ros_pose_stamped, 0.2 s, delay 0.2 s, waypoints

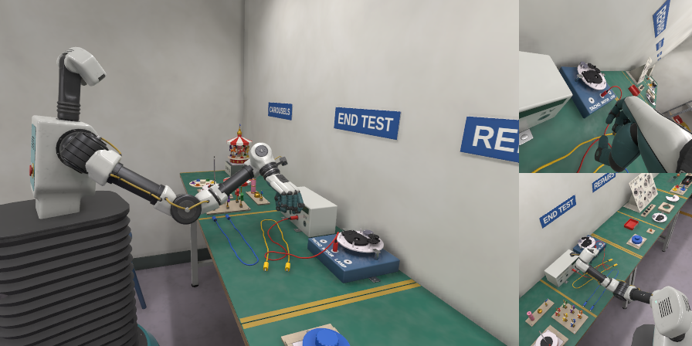R 558 -531 906, -5 -15 -99, 12 -98 14, 12, tips 17 28 106, 17 66 107, 7 43 74, -10 40 66, -22 39 59. Base. Camera -118 -1174 1281, 63 74 -25, 77 -64 3
pose: {position: {x: 0.5585, y: -0.5307, z: 0.9062}, orientation: {x: 0.995, y: 0.057, z: -0.027, w: 0.074}}
gripper: {position: 0.0119}
thumb: {thumb_x: 0.0169, thumb_y: 0.0279, thumb_z: 0.1063}
index: {index_x: 0.0174, index_y: 0.0663, index_z: 0.1074}
middle: {middle_x: 0.0065, middle_y: 0.0432, middle_z: 0.0744}
ring: {ring_x: -0.0100, ring_y: 0.0403, ring_z: 0.0660}
little: {little_x: -0.0217, little_y: 0.0393, little_z: 0.0593}
base: {forward: 0.0000, left: 0.0000, turn_left: 0.000}

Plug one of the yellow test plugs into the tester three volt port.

pose: {position: {x: 0.5196, y: -0.5700, z: 0.8987}, orientation: {x: 0.971, y: 0.163, z: -0.144, w: 0.095}}
gripper: {position: 0.0120}
thumb: {thumb_x: 0.0167, thumb_y: 0.0277, thumb_z: 0.1068}
index: {index_x: 0.0173, index_y: 0.0661, index_z: 0.1074}
middle: {middle_x: 0.0065, middle_y: 0.0434, middle_z: 0.0736}
ring: {ring_x: -0.0100, ring_y: 0.0403, ring_z: 0.0661}
little: {little_x: -0.0214, little_y: 0.0395, little_z: 0.0589}
base: {forward: 0.0001, left: 0.0002, turn_left: 0.000}
